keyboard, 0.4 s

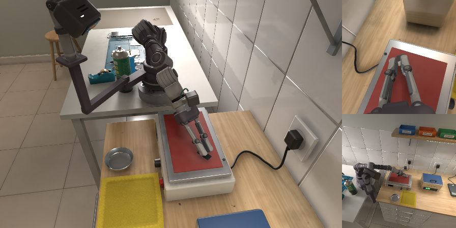R 82 413 358, 47 68 -56, -76 0 -65, 7. Camera 526, 0 65 76, 100 0 0

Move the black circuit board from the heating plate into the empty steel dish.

> a96 r6 w20 e19 x7
